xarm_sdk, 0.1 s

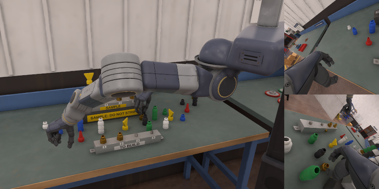R 619 -79 905, 8 9 -99, -1 100 9, 29, tips 15 25 124, 23 68 126, 6 70 125, -10 40 67, -22 39 60. L 538 461 993, 0 0 -100, -94 -34 0, 38, tips 15 -20 124, 23 -74 125, 6 -73 125, -10 -40 66, -21 -39 60. Base. Camera -221 866 1555, 61 -68 -40, -74 -67 2
right.set_servo_cartesian([619.0, -79.3, 904.8, 174.7, 4.8, -179.9])
right.set_gripper_position(257)
right.move_thumb(14.8, 24.9, 124.4)
right.move_index(23.4, 68.2, 125.6)
right.move_middle(6.4, 69.6, 125.3)
right.move_ring(-9.8, 40.2, 66.6)
right.move_little(-21.6, 39.0, 60.1)
left.set_servo_cartesian([537.9, 460.7, 992.9, -179.8, -0.1, -69.9])
left.set_gripper_position(340)
left.move_thumb(15.1, -20.0, 124.0)
left.move_index(23.4, -73.6, 125.2)
left.move_middle(5.7, -73.4, 124.9)
left.move_ring(-9.8, -40.1, 66.1)
left.move_little(-21.5, -38.6, 59.6)
base.move(0.0, 0.0, 0.0)

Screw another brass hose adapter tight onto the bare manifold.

right.set_servo_cartesian([620.7, -78.4, 886.8, 174.7, 4.9, -179.9])
right.set_gripper_position(186)
right.move_thumb(14.8, 28.1, 124.4)
right.move_index(23.4, 62.2, 125.6)
right.move_middle(6.4, 64.6, 125.3)
right.move_little(-21.4, 39.0, 60.3)
left.set_servo_cartesian([538.0, 460.8, 992.7, -179.8, -0.1, -69.9])
left.set_gripper_position(344)
left.move_thumb(15.8, -19.8, 124.0)
left.move_ring(-9.9, -40.1, 65.5)
left.move_little(-21.3, -38.6, 59.7)
